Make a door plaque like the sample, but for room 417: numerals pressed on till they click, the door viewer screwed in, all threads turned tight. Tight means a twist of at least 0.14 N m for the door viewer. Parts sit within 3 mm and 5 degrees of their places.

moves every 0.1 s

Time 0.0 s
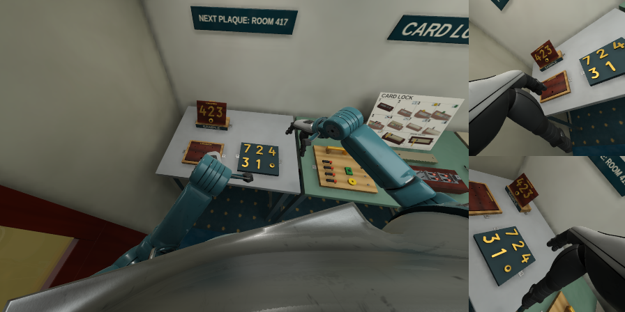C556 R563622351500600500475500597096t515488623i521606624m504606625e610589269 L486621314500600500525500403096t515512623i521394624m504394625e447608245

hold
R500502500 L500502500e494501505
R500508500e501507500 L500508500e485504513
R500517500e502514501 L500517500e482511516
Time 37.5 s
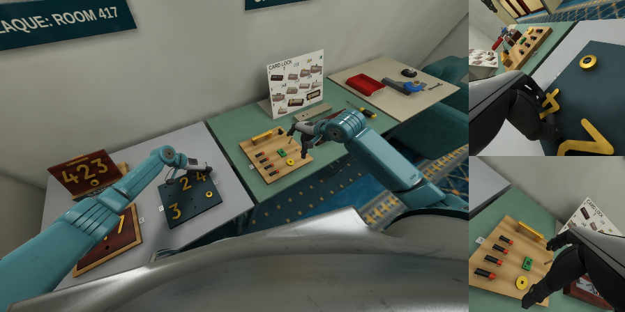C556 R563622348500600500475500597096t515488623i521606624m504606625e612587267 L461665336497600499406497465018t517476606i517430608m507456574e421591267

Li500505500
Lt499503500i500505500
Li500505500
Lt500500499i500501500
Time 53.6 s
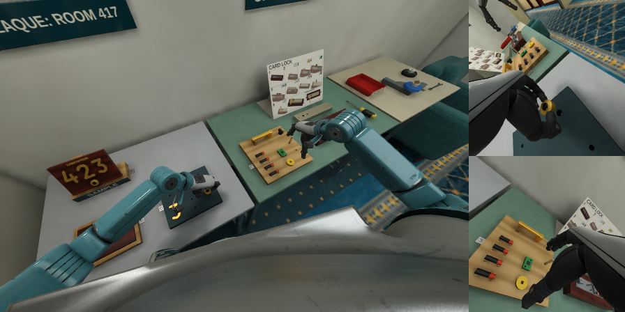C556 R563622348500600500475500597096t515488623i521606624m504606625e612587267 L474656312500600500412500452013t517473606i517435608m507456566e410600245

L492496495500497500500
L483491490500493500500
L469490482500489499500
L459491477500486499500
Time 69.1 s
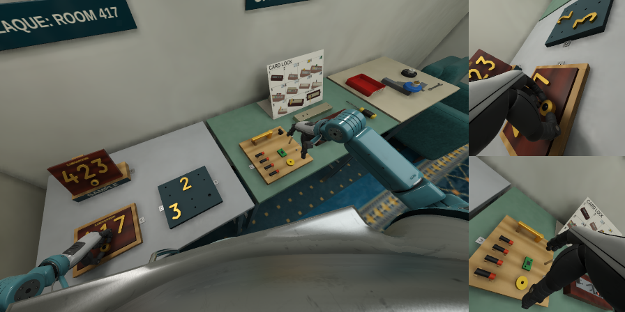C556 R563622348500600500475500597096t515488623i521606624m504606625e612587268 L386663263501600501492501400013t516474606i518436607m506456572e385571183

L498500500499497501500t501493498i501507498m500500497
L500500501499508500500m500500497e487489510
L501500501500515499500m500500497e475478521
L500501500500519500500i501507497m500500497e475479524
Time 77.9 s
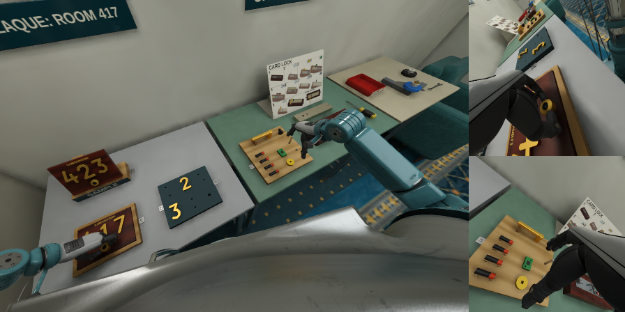C556 R563622348500600500475500597096t515488623i521606624m504606625e612587268 L386664263501600500421501439012t518473607i518435608m506456563e380573197

L502501500500558500500
L502501499500558500500
L502501499500558501500
L501500499500557501500t499495498i501507497m500499499
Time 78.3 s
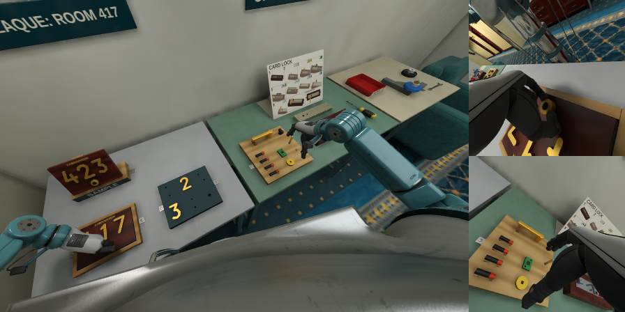C556 R563622348500600500475500597096t515488623i521606624m504606625e612587267 L386664263501600501401501516012t518473607i518435608m506456563e381580213

L501500499499541501500t499498499i500503499
L501500499499517501500t500501500i500499500m500501500
L500501500500486500500m500501501
L500501500500460500500t499502500i500498500e495492477
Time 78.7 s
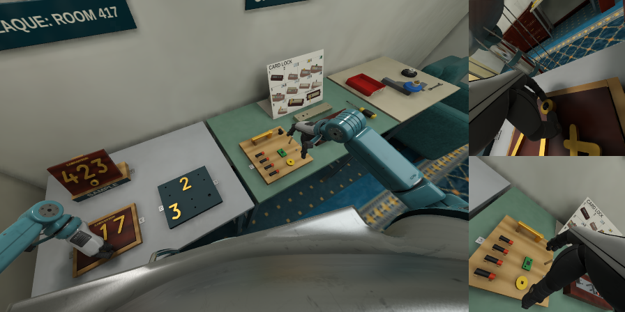C556 R563622348500600500475500597096t515488623i521606624m504606625e612587267 L387664263501600500412500548014t519474607i518434608m506456563e381581218

L499501500499446501500t499502500i500498500
L499500499499443500500t500504500i500496500
L499500500500442500500t500504500
L499500500500442500500t500502500
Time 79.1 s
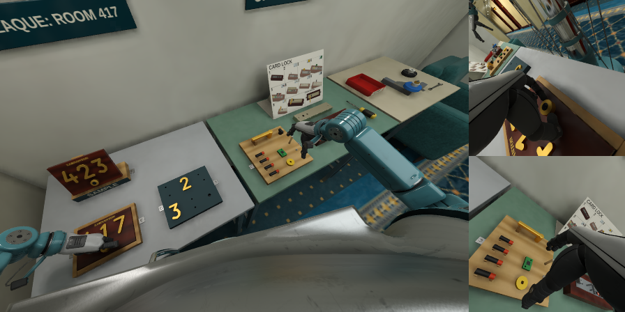C556 R563622348500600500475500597096t515488623i521606624m504606625e612587268 L386664263501600499406500467020t518478607i518430608m506456563e379576203

L498499500500442501500t499499500i499499500m500501505
L498500500500442501500t499498499i499502499m500501511e496472472
L499499500501455500500t500494499i500506499
L500499500502474500500
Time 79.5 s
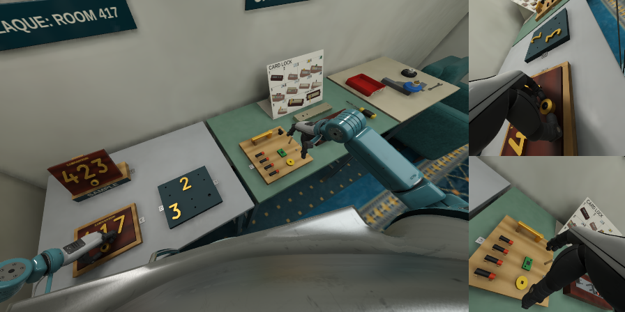C556 R563622348500600500475500597096t515488623i521606624m504606625e612587268 L385664263500600499455499411016t517476606i517432608m506457573e378566192

L501500500501486500500t500496500i500505500
L500501500500490500500t499502500i500501500
L500501500499490501500t500500499i501502499m500500499
L501500500500490500500t501497499i501504498m500500497
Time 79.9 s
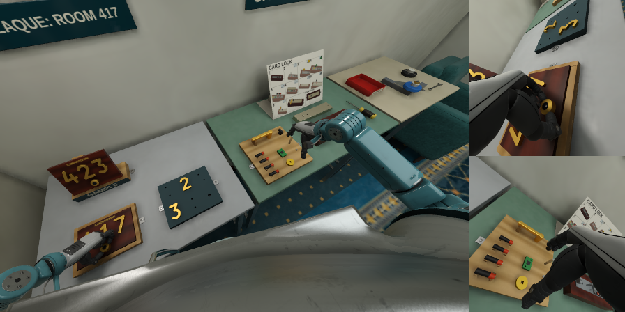C556 R563622348500600500475500597096t515488623i521606624m504606625e612587268 L386664263500600499472499404014t517475606i518434608m506457574e375561195

L504499501501491498500t501495498i501506497e499498500
L502500500501491499500m500500497e511512483
L501499500500490500500t501494498i501507498m500500497e517518476
L500499500500489501500m500500497
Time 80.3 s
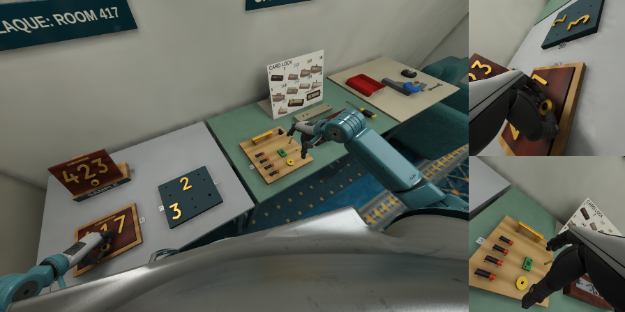C556 R563622348500600500475500597096t515488623i521606624m504606625e613587268 L386664263501600500484500401012t516473606i518435608m506457570e377563191

L500500501500489501500m500500497e521520476
L499500500500490500500m500500497
L499500500500494500500
Lm500500497
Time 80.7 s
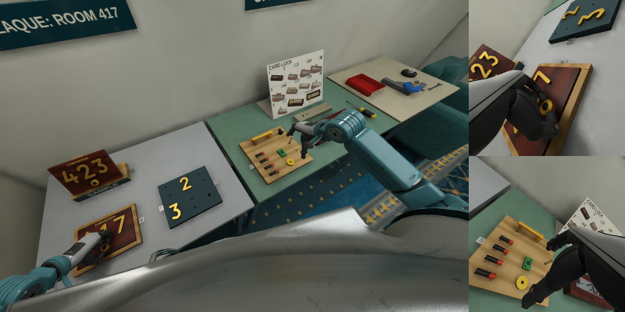C556 R563622348500600500475500597096t515488623i521606624m504606625e612587267 L386664263501600500497500400012t517473607i518435608m506457566e384569184

hold
hold
L500500501500502500500m500499498
L500500501500505500500
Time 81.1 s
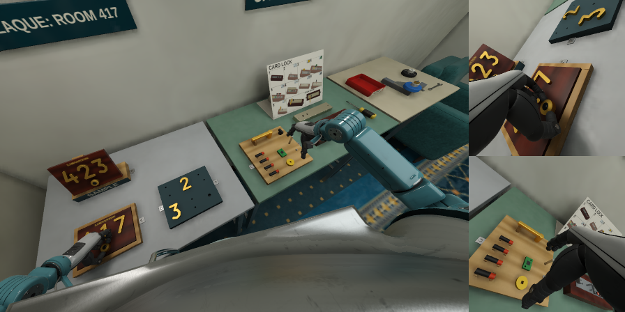C556 R563622348500600500475500597096t515488623i521606624m504606625e612587268 L386664263500600500497500400012t517473607i518435608m506457564e383569184

L500500501500506500500e489491511
L501501501500507500500
L502501501500507500500
L502500501500507500500
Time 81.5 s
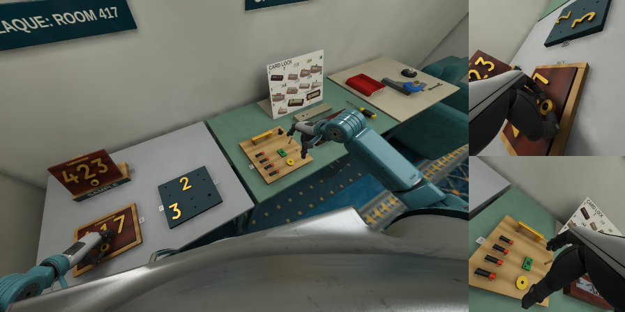C556 R563622348500600500475500597096t515488623i521606624m504606625e612587268 L386664263500600500486500401013t518473607i518435608m506456563e378564190

L504501502500507499500
L504501502500507499500
L502501501500506500500
L503501503500506500500
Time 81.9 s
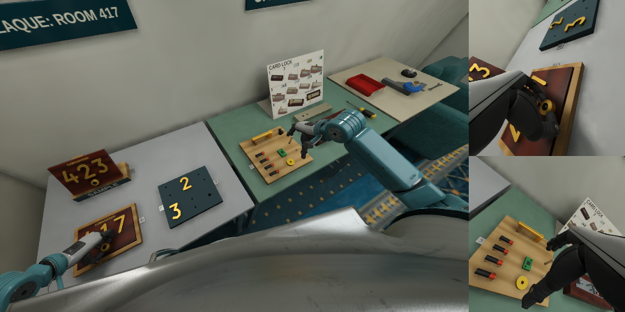C556 R563622348500600500475500597096t515488623i521606624m504606625e613587268 L386664263501600500477500403013t517473607i518435608m506456563e373558198

L503501502500507500500
L500500501500507500500
L500500500500506500500
L500500500500506500500
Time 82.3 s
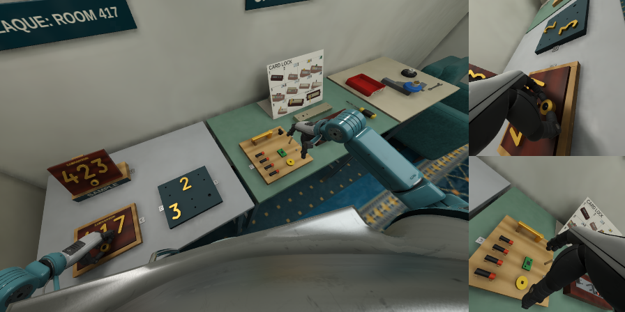C556 R563622348500600500475500597096t515488623i521606624m504606625e612587268 L386664263500600500469500405013t518473607i518435608m506456563e370554205

L500500500500507500500
L500500501500507500500
L501500500500506500500
L501500500500509500500
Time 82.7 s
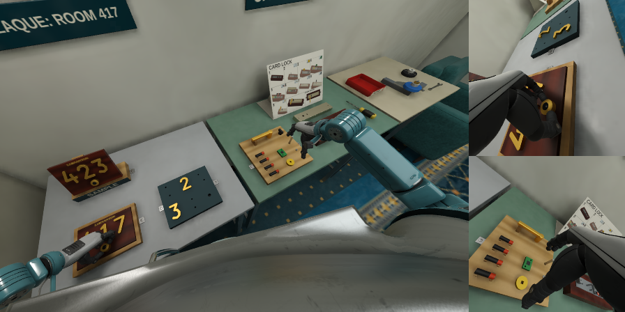C556 R563622348500600500475500597096t515488623i521606624m504606625e612587267 L386664263500600500460500408013t518473607i518435608m506456563e369553208

L501500501500516500500
L501500501500522500500
L501500500500525500500
L501500500499527500500
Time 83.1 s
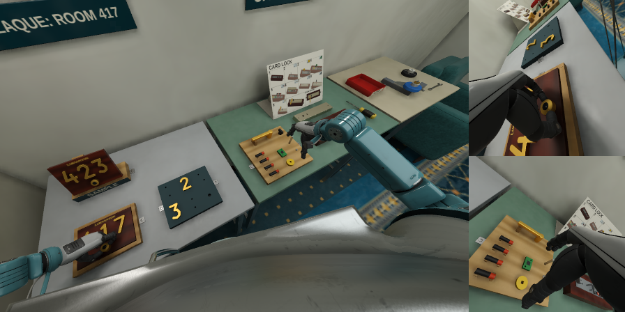C556 R563622348500600500475500597096t515488623i521606624m504606625e612587268 L386664263500600501437501423012t518473607i518435608m506456563e368553214

L502501500500536500500
L502501500500548500500
L502501500500556500500
L502501499500558500500e506508541
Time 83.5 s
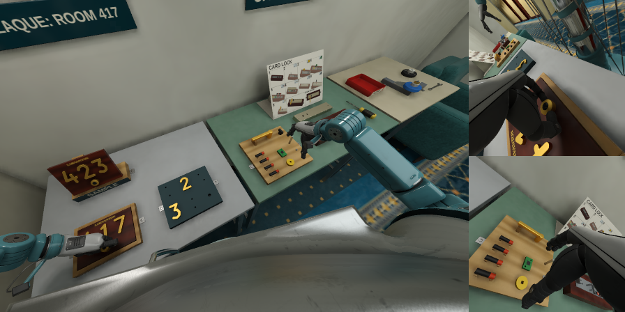C556 R563622348500600500475500597096t515488623i521606624m504606625e612587268 L386664263500600500403500475012t518473607i518435608m506456563e369555225

L502501499500558500500t498495497m500499500
L501501499500558500500t498495498i501507497
L501500500500542500500t499498499i500503499
L501500500500517500500t501500500i501500500m500501500
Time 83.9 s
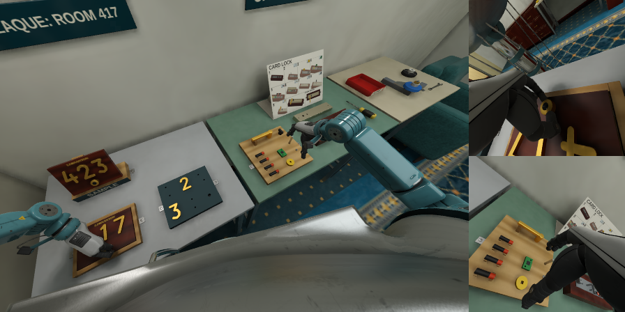C556 R563622348500600500475500597096t515488623i521606624m504606625e612587267 L386664262500600500412500547013t517473607i517435608m506455563e372557239

L501501500500486500500t501502500i500499500
L501501500500461500500t500503500i500498500
L500501500500447500500t500503500i500498500
L500500501501443500500t499504500i499496499
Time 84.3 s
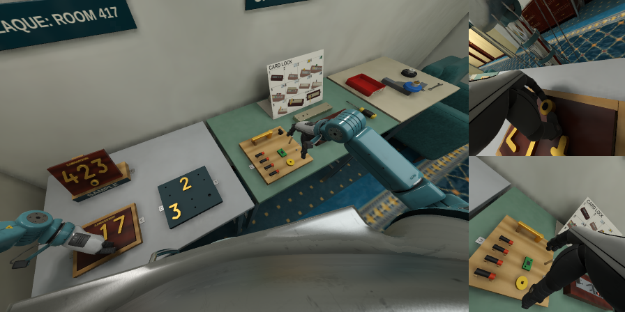C556 R563622348500600500475500597096t515488623i521606624m504606625e612587267 L386664262500600499400500507016t518476607i518433609m506456563e370557231

L500499501501442500500t500503500
L499499501501442499500t499500500i499497500m500501505
L499499501501450499500i500499500m500500506
L498500500500462500500m500499507
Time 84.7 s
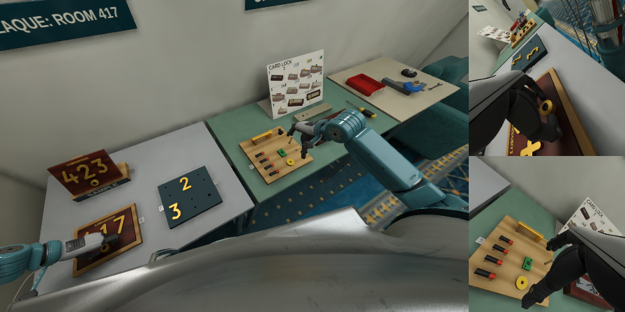C556 R563622348500600500475500597096t515488623i521606624m504606625e612587268 L386664263501600500424501435019t517478607i517429608m506457567e368553217

L499500500500471500500m500500506
L499500500501474500500m500500505
L500500500501477500500t500495499i500505500m500500504
L500500499500483500500i501505500
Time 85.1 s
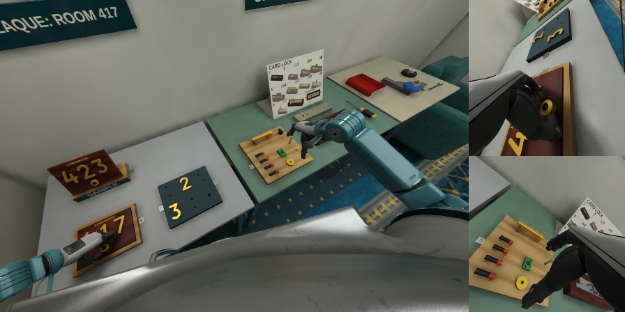C556 R563622348500600500475500597096t515488623i521606624m504606625e612587267 L386664263501600500455501411018t517476607i517431608m506456574e369553210

L500499500500489500500i501505500
L500499501500492500500t500502500i501505500
L500500501500492500500t500501499i500501499
L500500502500492500500t501498499i500503498m500500498e503504490
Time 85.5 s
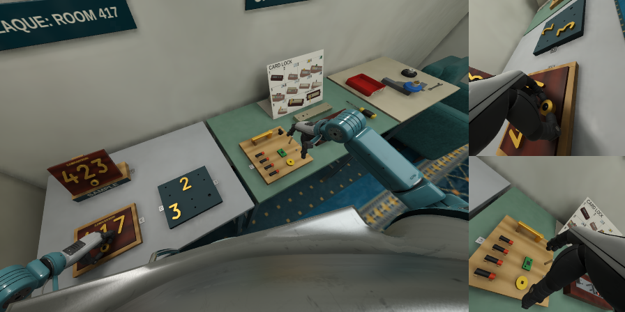C556 R563622348500600500475500597096t515488623i521606624m504606625e612587267 L386664263501600500468500405015t516476607i518435608m506456575e370554206

L499500501500492501500t501494498i500504497m500500497
L500499501501492500500m500500497e503504490
L501499501501492499500m500500497
L500499501500491500500i501505498m500500497
